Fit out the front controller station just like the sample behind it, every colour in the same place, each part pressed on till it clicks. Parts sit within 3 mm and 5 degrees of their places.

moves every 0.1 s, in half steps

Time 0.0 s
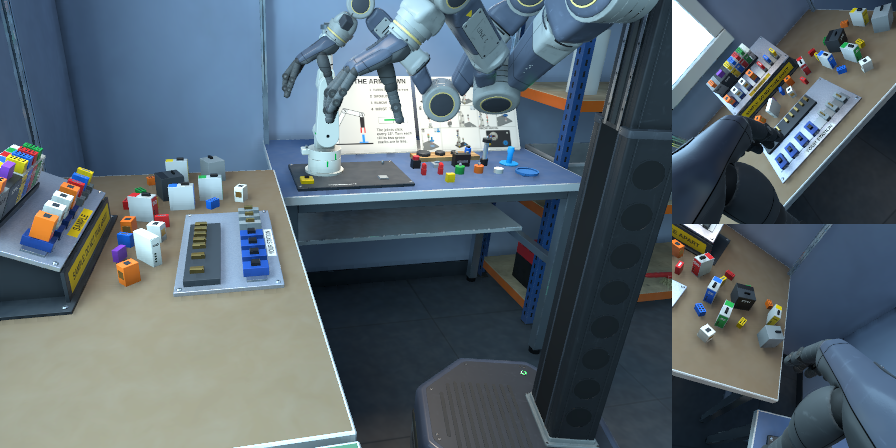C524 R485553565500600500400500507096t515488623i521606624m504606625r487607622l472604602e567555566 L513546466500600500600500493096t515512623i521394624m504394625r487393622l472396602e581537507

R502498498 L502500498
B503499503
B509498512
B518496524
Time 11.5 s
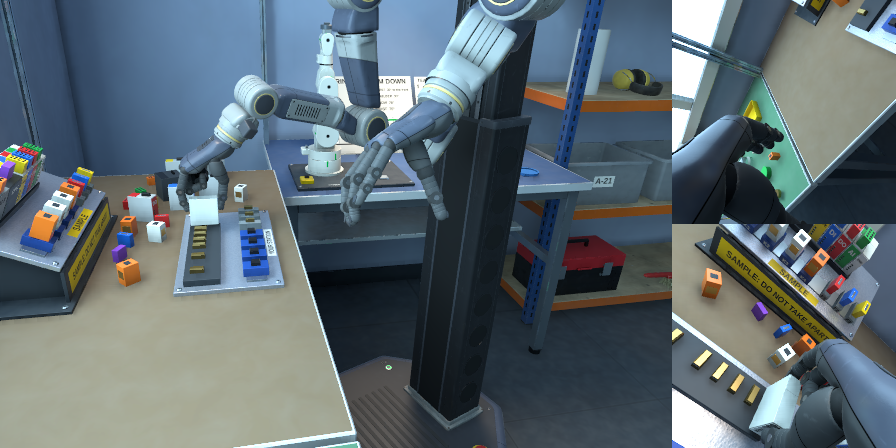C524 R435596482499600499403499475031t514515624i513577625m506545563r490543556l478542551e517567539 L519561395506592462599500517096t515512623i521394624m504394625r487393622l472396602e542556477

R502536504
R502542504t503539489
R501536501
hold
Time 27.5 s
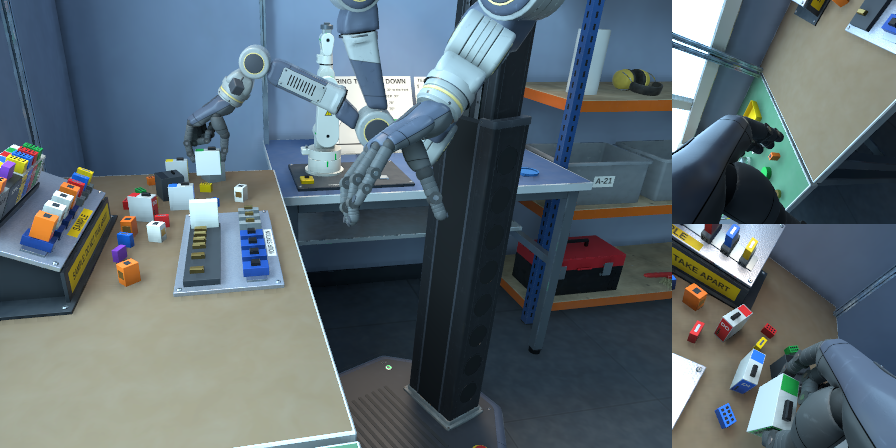C524 R429581524499600500400499496030t512514624i521576626m506544567r490540560l479540554e523567535 L519562395507592462599500517096t515512623i521394624m504394625r487393622l472396602e542556477

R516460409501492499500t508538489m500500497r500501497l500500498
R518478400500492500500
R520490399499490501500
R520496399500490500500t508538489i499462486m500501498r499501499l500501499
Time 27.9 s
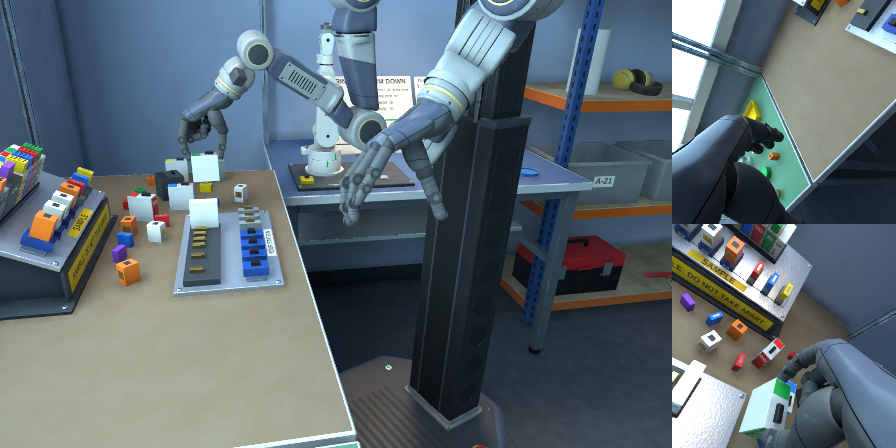C524 R432576503499600500401499489007t516529622i521559622m506544564r490541557l479540552e516568536 L519562395507592462599500517096t515512623i521394624m504394625r487393622l472396602e542556477

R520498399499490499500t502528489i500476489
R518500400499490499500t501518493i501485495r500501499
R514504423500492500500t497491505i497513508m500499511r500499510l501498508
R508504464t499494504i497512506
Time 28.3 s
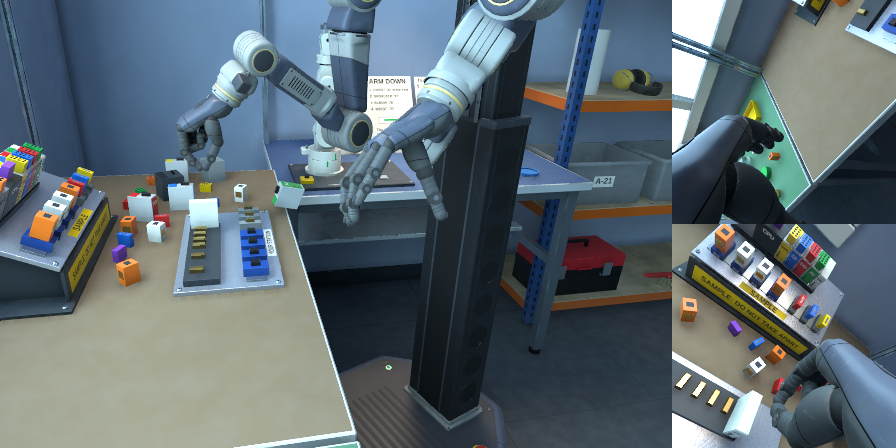C524 R436576482500600501402500483000t516539621i518550621m506544565r490541558l479541553e507568533 L519562394507592462599500517096t515512623i521394624m504394625r487393622l472396602e542556477

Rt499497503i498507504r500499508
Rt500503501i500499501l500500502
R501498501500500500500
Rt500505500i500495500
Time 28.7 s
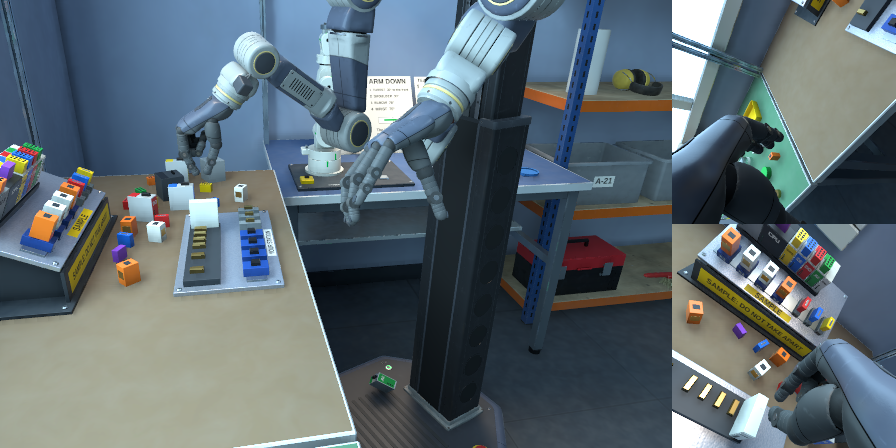C524 R436576481500600500402500482000t515537624i516557626m506543574r490540566l479539559e507568533 L519561395506592462599500517096t515512623i521394624m504394625r487393622l472396602e542556477

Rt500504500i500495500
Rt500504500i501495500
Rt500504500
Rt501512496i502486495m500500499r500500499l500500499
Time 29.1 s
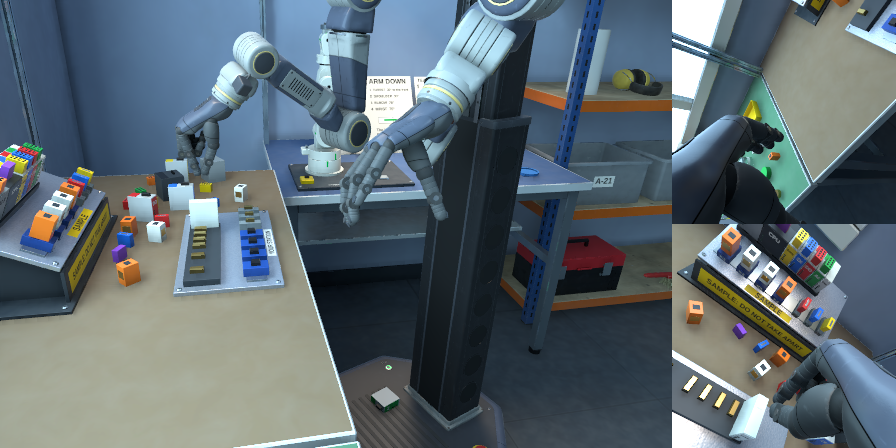C524 R436576481500600501402500482000t515540625i517553626m506543574r490540566l479539559e507568533 L519562395507592462599500517096t515512623i521394624m504394625r487393622l472396602e542556477

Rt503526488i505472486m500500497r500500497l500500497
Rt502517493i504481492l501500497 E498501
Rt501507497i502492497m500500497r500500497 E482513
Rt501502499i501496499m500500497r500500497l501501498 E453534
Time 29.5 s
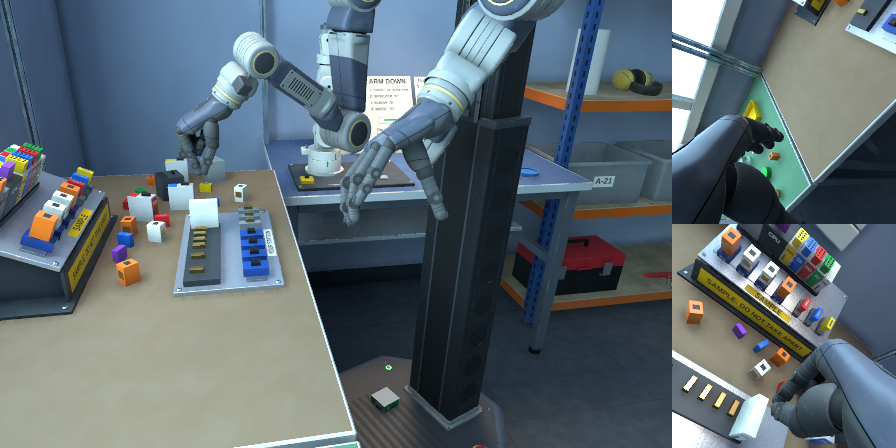C524 R436576481500600501402500482000t514542624i517551625m506544571r490540563l479539557e507568533 L519562395507592462599500517096t515512623i521394624m504394625r487393622l472396602e542556477

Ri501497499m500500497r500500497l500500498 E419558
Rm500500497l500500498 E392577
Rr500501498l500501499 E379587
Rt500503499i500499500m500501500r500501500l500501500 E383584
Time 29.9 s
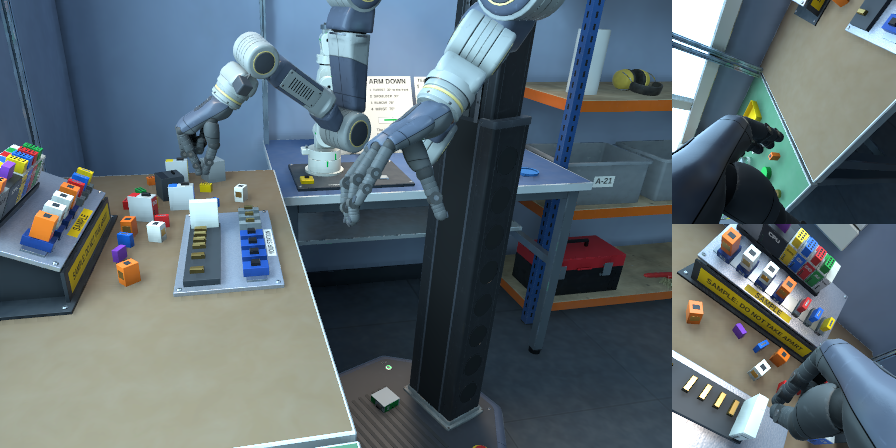C524 R436576481500600501402500482000t514539624i517550625m506544567r490540560l479540554e507568533 L519562395507592462599500517096t515512623i521394624m504394625r487393622l472396602e542556477

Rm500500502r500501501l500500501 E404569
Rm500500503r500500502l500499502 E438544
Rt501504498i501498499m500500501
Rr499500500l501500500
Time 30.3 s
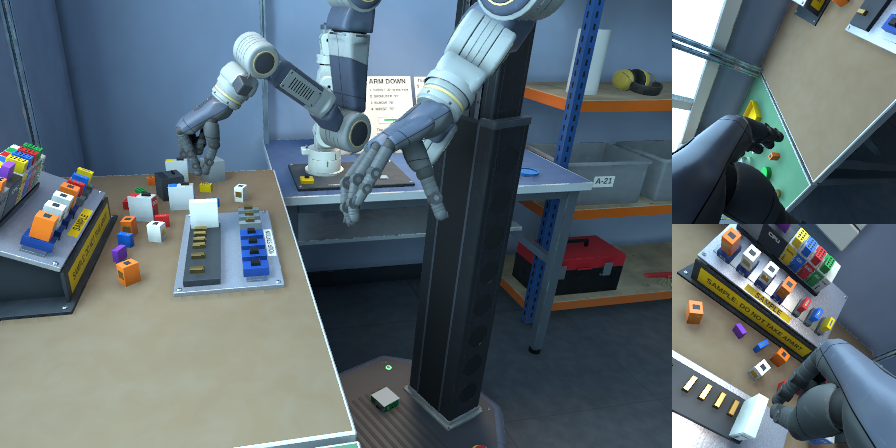C524 R436576481500600501402500482000t514540624i517551626m506544569r490541562l479539556e507568533 L519562395507592462599500517096t515512623i521394624m504394625r487393622l472396602e542556477

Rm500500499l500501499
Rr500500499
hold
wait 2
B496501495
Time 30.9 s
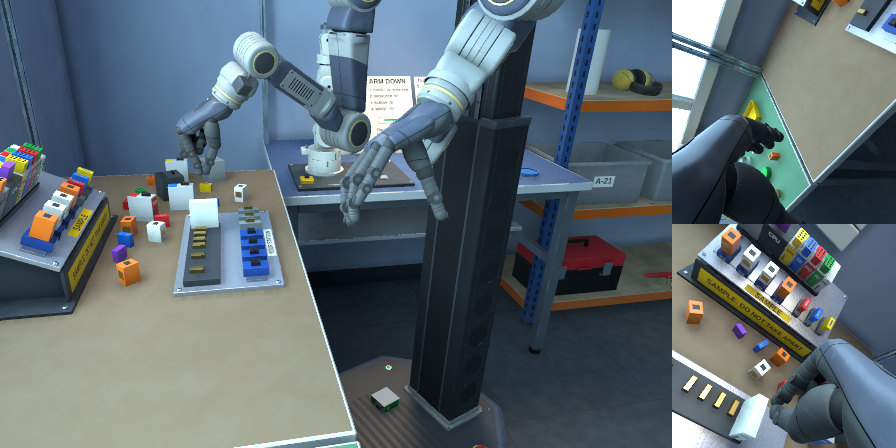C524 R436576481500600501402500482000t515538624i518549625m506544569r490541561l478540555e507568533 L519562395507592462599500517096t515512623i521394624m504394625r487393622l472396602e542556477

B489503485
B480505472
Rt500504499i500501500 B471508460
B464510450
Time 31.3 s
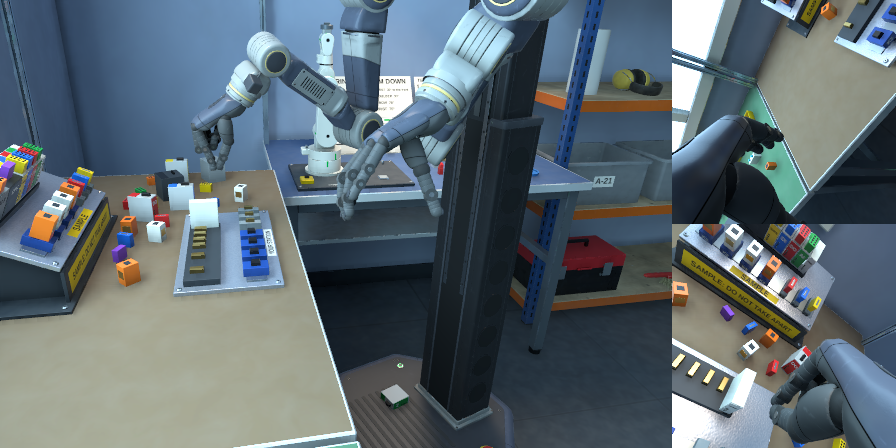C524 R442576493500600501400500490000t515538624i518549625m506544569r490541561l478540555e518568539 L518562400504592461600500509096t515512623i521394624m504394625r487393622l472396602e548556481

Rt500504498 B458512441
B453514434
B449516429
B448516426
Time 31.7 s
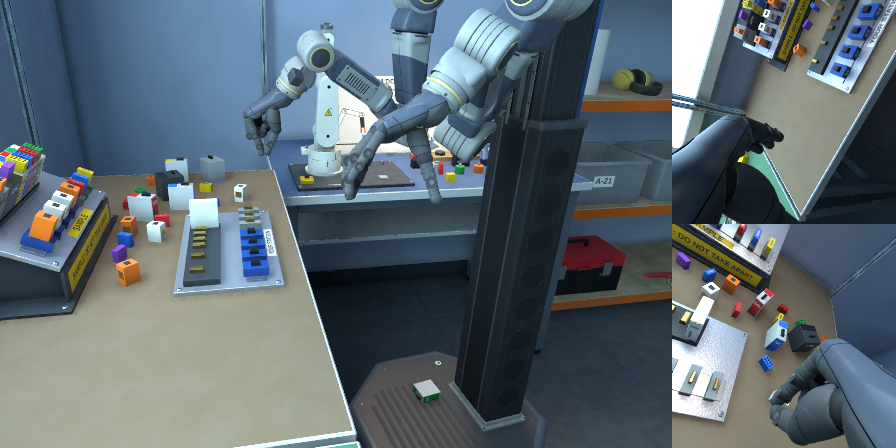C524 R465576520500600500401500510000t514538623i518549625m506544569r490541561l478540555e547568550 L520561414496592461599500489096t515512623i521394624m504394625r487393622l472396602e565556487

Rt500504499 B448516426
B448516428
B451515431
B456513437
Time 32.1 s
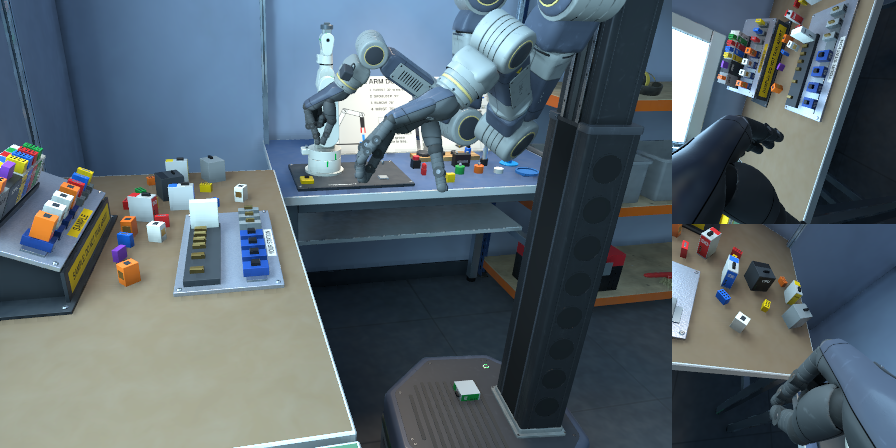C524 R495576545500600500405500532000t514538624i518549625m506544569r490541561l478540555e582568556 L526561429487592463594500467096t515512623i521394624m504394625r487393622l472396602e586556490

B462511446
B468509456
B476507466
B485504478
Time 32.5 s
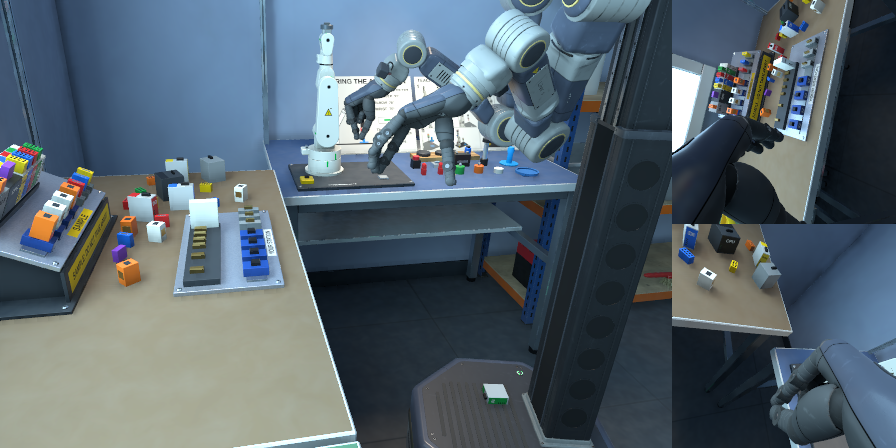C524 R517576556500600500411500545000t514538624i518549625m506544569r490541561l478540555e604568555 L531561437482592465589500454096t515512623i521394624m504394625r487393622l472396602e599556489

B493501491
hold
Ri500502500
Rt500503499
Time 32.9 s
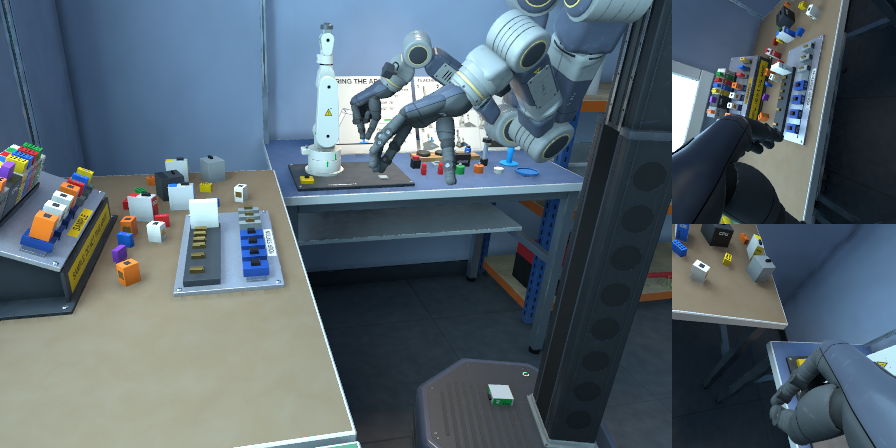C524 R519576558500600500412500547000t514538624i518549625m506544569r490541561l478540555e607568555 L531562438482592466588500453096t515512623i521394624m504394625r487393622l472396602e600556489

hold
hold
hold
hold
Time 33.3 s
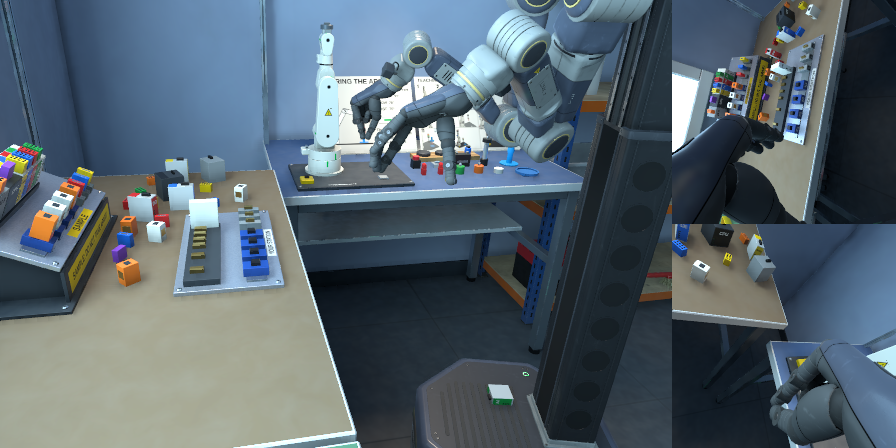C524 R519576557500600501412500547000t514538624i518549625m506544569r490541561l478540555e607568555 L531561438481592466588500453096t515512623i521394624m504394625r487393622l472396602e600556489

hold
R520512486495498491500t500501499i500504501
R542528472489496481500t500487501i499518503m500500502r500500502l500500501
R556536464487496475500t500471501i498534503m500500505l500500502
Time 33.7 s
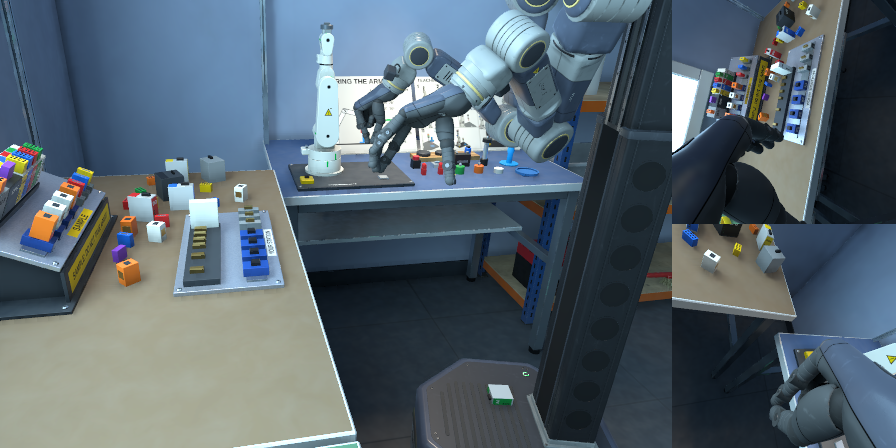C524 R524579554507600497411508545000t514536623i518552626m506544569r490541561l478540555e608568555 L531562438482592466588500453096t515512623i521394624m504394625r487393622l472396602e600556489

R560540460485496470500t500467500i498535501m500500505
R560544457484494469500t500478499i498527498r500500502l500500502
R559544458485494470500r500500502
R551538465488496473500t500498500i499505498r500500502
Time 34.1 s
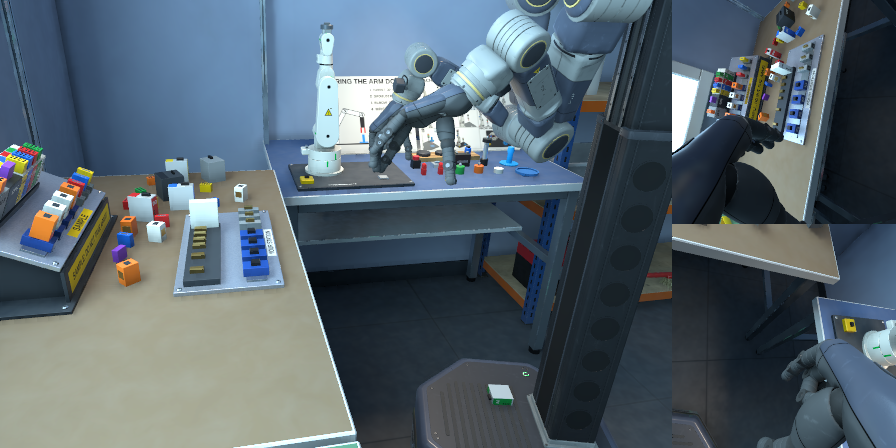C524 R536588546527595488413530540044t514505624i516586627m506544574r490541564l478540557e613568555 L531562438481592466588500453096t515512623i521394624m504394625r487393622l472396602e600556489

R539528472490498479500r500500502l500500501
R524514485494498490500t501501500
Ri500499499
R502498499500500500500t500501500i500499500l501499501
